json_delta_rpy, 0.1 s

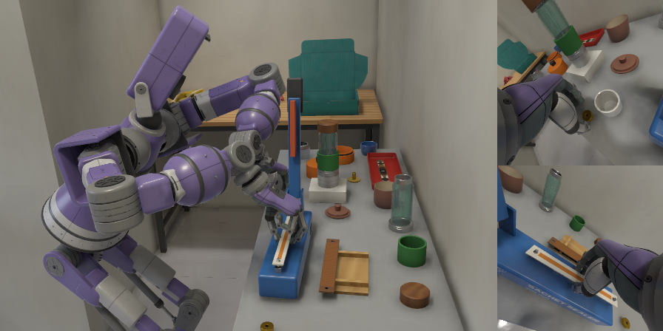R 537 -164 87, 0 -1 -100, 99 10 0, 19, tips 15 29 124, 24 63 125, 7 63 125, -10 40 57. L 433 126 45, 0 0 -100, -40 -92 0, 42, tips 15 -18 125, 24 -75 125, 7 -75 125, -10 -41 66. Base. Camera 828 -1176 682, -32 87 -37, 95 32 -6

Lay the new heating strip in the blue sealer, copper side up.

{"right": {"position": {"x": 0.0, "y": 0.0, "z": -2.1}, "grip": 0.05}}
